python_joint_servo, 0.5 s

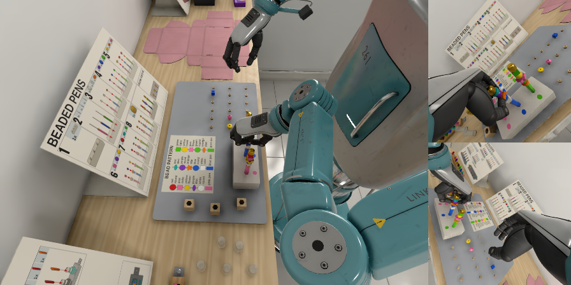R joints 96 58 -99 141 52 -64 63, 379 -144 232, 0 0 -100, 87 50 0, 27, tips 15 26 124, 23 68 126, 6 68 125. L joints 70 27 -99 129 23 -94 97, 363 49 121, 0 0 -100, -99 10 0, 3, tips 17 -34 106, 18 -58 108, 6 -44 67. Torso joints 359. Base. Camera 438 398 660, 2 -55 -84, -100 -3 -1
right.servo_j([1.678, 1.011, -1.728, 2.459, 0.904, -1.120, 1.093])
right.gripper.move(0.027)
right.move_thumb(0.015, 0.026, 0.124)
right.move_index(0.023, 0.068, 0.126)
right.move_middle(0.006, 0.068, 0.125)
left.servo_j([1.222, 0.466, -1.725, 2.252, 0.408, -1.644, 1.698])
left.gripper.move(0.003)
left.move_thumb(0.017, -0.034, 0.106)
left.move_index(0.018, -0.058, 0.108)
left.move_middle(0.006, -0.044, 0.067)
torso.move(0.359)
base.move(0.000, 0.000, 0.000)

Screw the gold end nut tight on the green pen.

right.gripper.move(0.028)
right.move_thumb(0.015, 0.025, 0.124)
left.servo_j([1.173, 0.402, -1.683, 2.222, 0.410, -1.799, 1.825])
left.gripper.move(0.000)
left.move_thumb(0.018, -0.037, 0.104)
left.move_index(0.019, -0.053, 0.105)
left.move_middle(0.006, -0.044, 0.064)
